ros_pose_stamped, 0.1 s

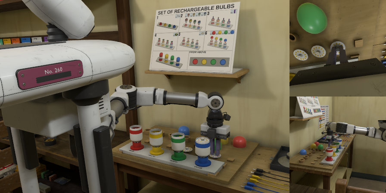R 763 -177 842, 0 0 -100, 0 -100 0, 12. Base. Camera -325 -634 1378, 78 58 -23, 58 -81 -6
pose: {position: {x: 0.7627, y: -0.1768, z: 0.8422}, orientation: {x: -1.000, y: -0.002, z: 0.001, w: 0.002}}
gripper: {position: 0.0115}
base: {forward: 0.0000, left: 0.0000, turn_left: 0.000}

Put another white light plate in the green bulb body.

pose: {position: {x: 0.7569, y: -0.1696, z: 0.8788}, orientation: {x: -1.000, y: -0.002, z: 0.001, w: 0.002}}
gripper: {position: 0.0087}
base: {forward: 0.0000, left: 0.0001, turn_left: 0.000}
